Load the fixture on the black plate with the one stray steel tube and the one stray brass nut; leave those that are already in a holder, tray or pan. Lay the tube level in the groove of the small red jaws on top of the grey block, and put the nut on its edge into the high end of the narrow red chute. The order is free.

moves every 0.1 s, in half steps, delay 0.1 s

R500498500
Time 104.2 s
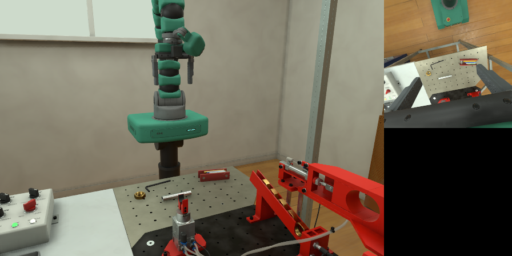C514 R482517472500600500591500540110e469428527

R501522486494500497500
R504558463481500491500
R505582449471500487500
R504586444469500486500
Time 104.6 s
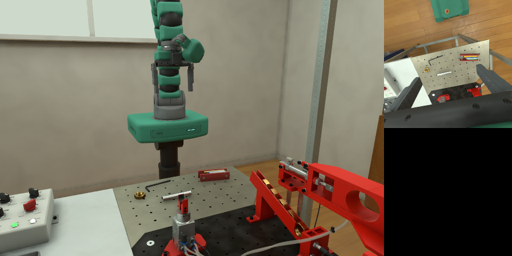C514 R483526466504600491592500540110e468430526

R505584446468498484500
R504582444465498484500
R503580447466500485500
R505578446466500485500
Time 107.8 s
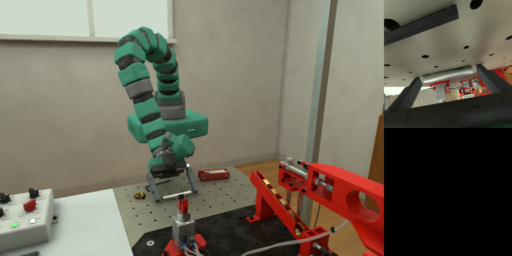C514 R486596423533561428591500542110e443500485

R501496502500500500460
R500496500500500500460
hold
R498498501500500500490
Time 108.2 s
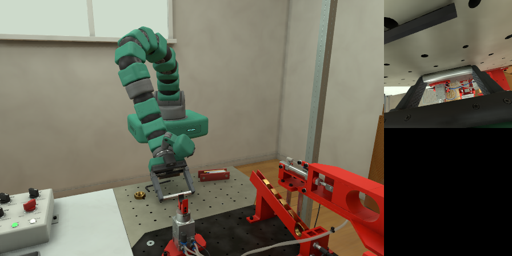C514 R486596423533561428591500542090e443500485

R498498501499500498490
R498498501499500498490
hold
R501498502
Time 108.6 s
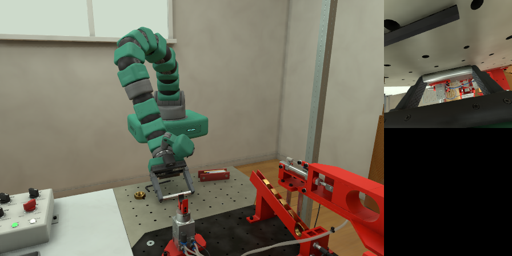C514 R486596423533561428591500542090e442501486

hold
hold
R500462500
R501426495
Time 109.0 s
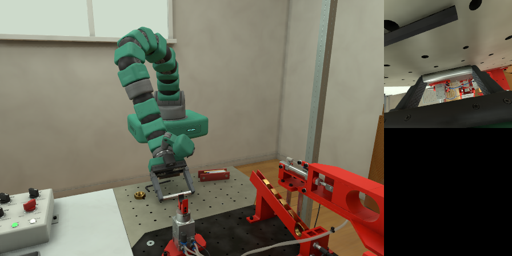C514 R486595423533561428591500542090e442501486

R506416471497496495500
R511424445491492489500
R511430428487492487500
R512436426488492488500
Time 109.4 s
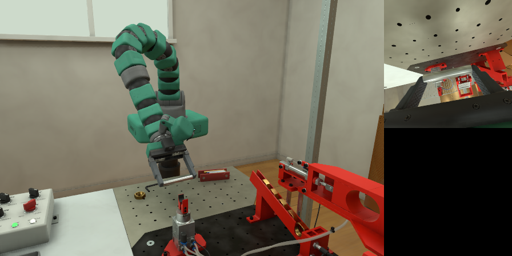C514 R488579414539557427589497545090e439492490

R509444420491498493500
R507442413496504500500
R502446406501508506500
R502450408503512510500
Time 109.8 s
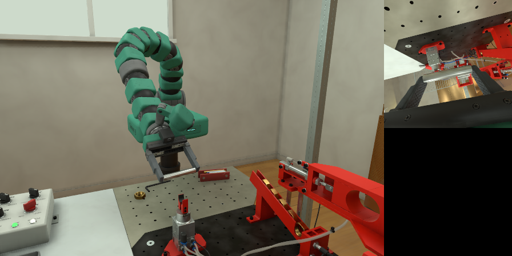C514 R490567397542553426588496547090e441492488

R505454406502512511500
R504468412501510509500
R502486417
R507498426
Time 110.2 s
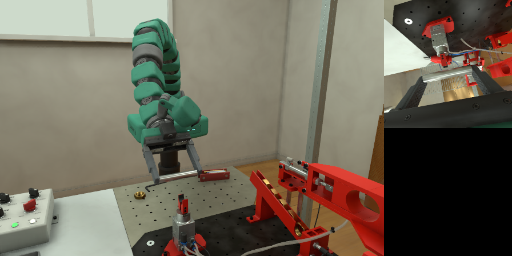C514 R492561379534558426591500541090e462481474

R506502448
R503498470
R504496491
hold
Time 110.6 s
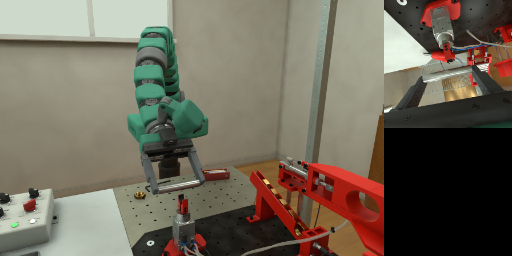C514 R493561368533557425591500541090e467486467

hold
R499500503500500500500
hold
R501498502
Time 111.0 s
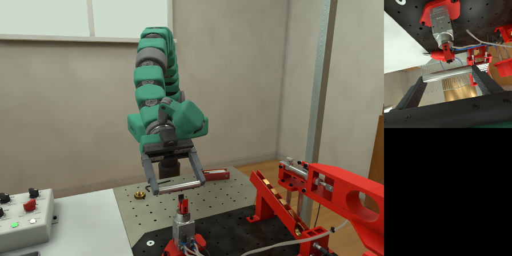C514 R493561368534556425591500541090e467486466

R501498502
R506506503
R513516506497500499500
R510520506
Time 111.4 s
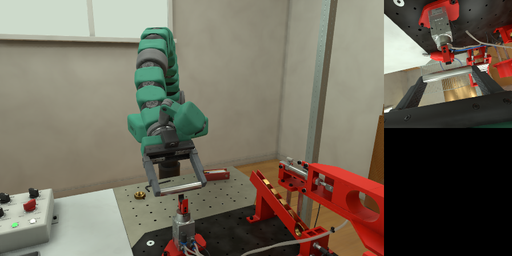C514 R494562369534556424591500541090e468487466

R505522504
R501518502501502502500
R501516502
R499508503500500500500
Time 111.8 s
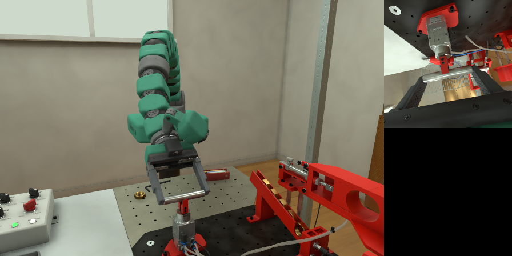C514 R495567369533556424592500540090e468490466

hold
R498498501
hold
R500498500500500500520
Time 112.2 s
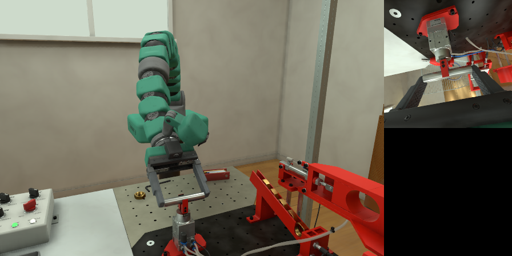C514 R495568369533556424592500540090e468491465

hold
hold
hold
hold
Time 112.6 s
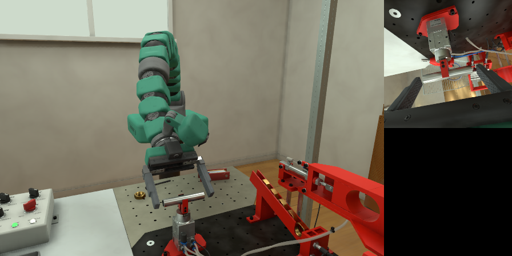C514 R495569369533556424592500540110e468491465

hold
hold
hold
R499496503
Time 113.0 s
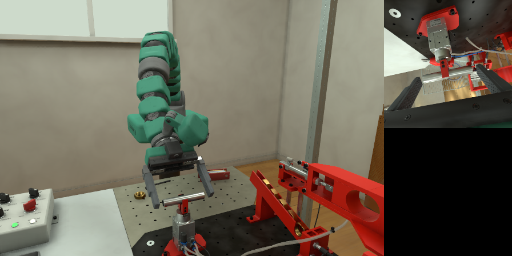C514 R495568369533556424592500540110e468491465

hold
hold
R498496501
hold
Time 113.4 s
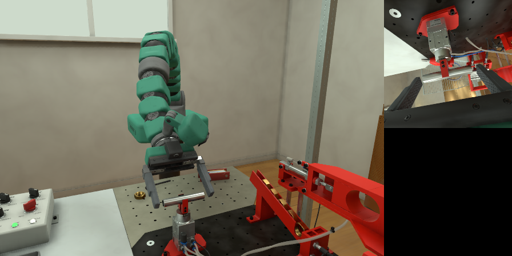C514 R495568369533556424592500540110e468491465

R499494505
R487484529
R475472559
R470476578502496499500
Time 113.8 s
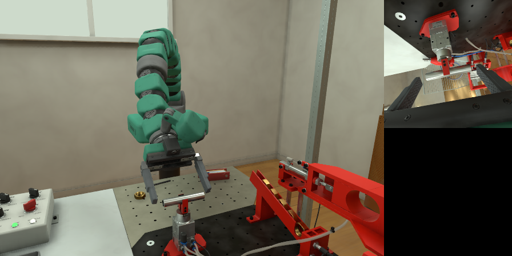C514 R493567373533556424592501540110e466489467

R468492584502492499500e414490562
R464506581
R467512587502496499460e406520569
R484512575501500497460e435516552
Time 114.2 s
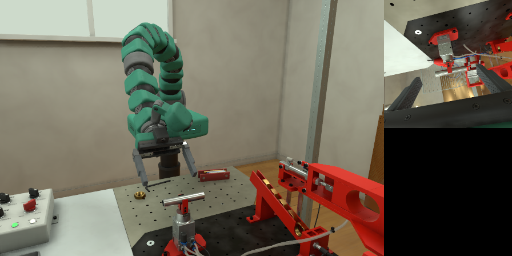C514 R485565389535556424591501542110e451486479

R494502536499506498460
R493508520503510501484
R486508520503510501500
R491502519500510500500
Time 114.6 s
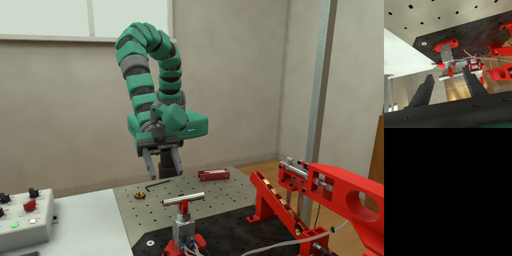C514 R481567397530555422593500536058e443487486

R488506519500514500500e516490504
R479512527500524500500e526492505
R473518537502532499500e555482502
R468518540500536500500e573484501
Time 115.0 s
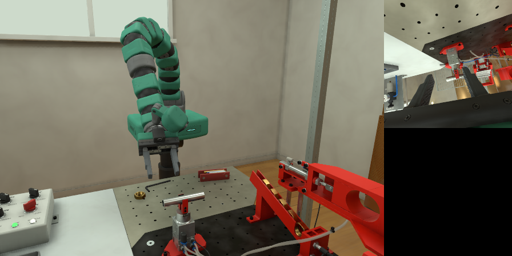C514 R478570403519555419597500522058e448483487

R467520543500536500500e570494505
R465522546502536499500e561500506
R464528554504536500500e553504508
R462528557505538501500e544510507
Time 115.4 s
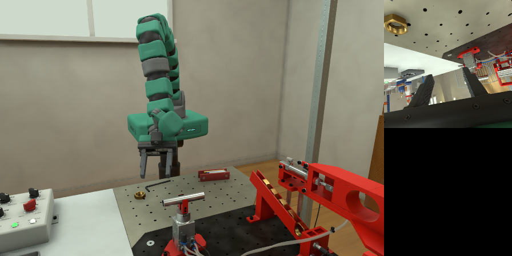C514 R471575413497556417600499496058e461481488

R461534565507536500500e535514507
R462536569507536500500e529516506
R464532561506532499500e520518502
R478522541504522500500e512512500
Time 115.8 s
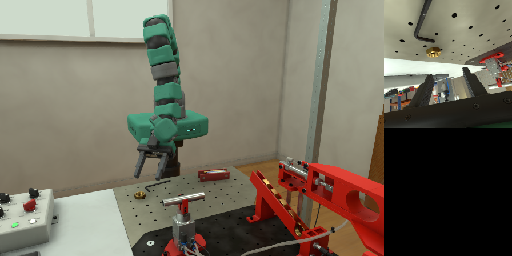C514 R462583427476559423595500470058e468484490

R490510522503512501500e509508499
R497502506
hold
hold
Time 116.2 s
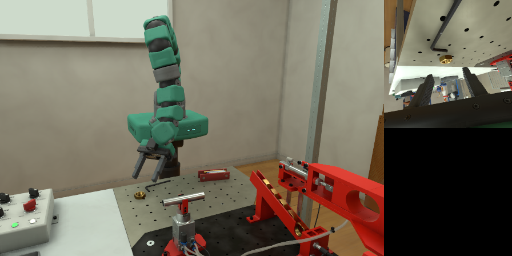C514 R460586432470561426593500463058e469486490

hold
hold
R493516483500506500500
R486534469500510500500
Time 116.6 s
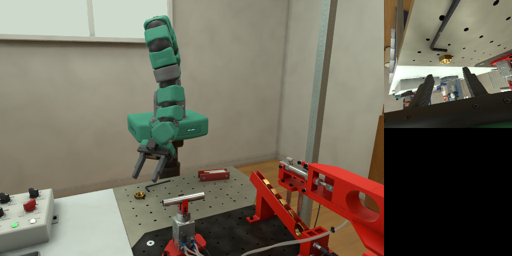C514 R460586431470561426593500462058e469486490

R488536472500508500500
R492524486500506500500
R493518492
R498516497
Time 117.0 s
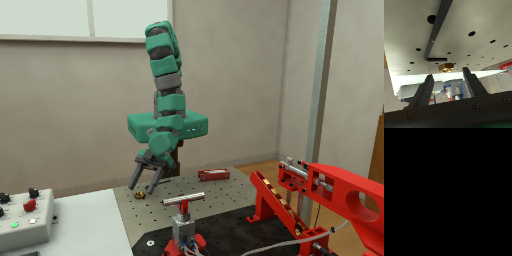C514 R457593426465561429590500457058e471493484

hold
R501502502
hold
R498498501500500500460
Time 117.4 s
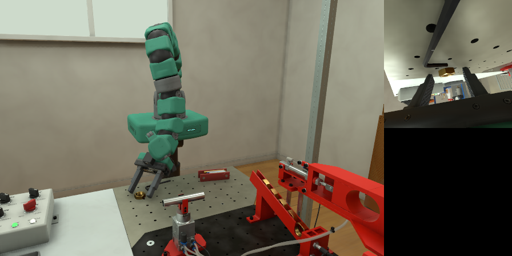C514 R457595425465561428590500457058e471495483

R499498503500500500460
R499498503500500500460
R500498500500500500465
hold
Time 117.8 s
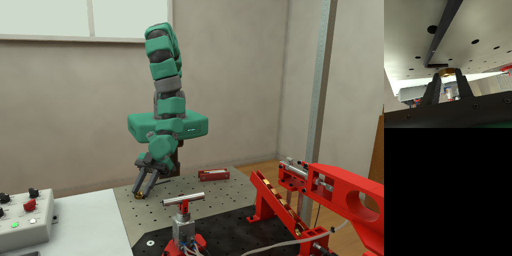C514 R457595425465561429590500457029e471495483

hold
hold
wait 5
R504464502502498487500
R511432503505498474500
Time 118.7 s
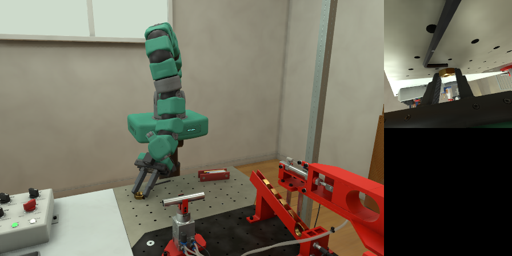C514 R457595425466561429590500457029e471495483

R525430499508496467500
R543446491510496466500
R554458489509496464500
R559462491508494463500
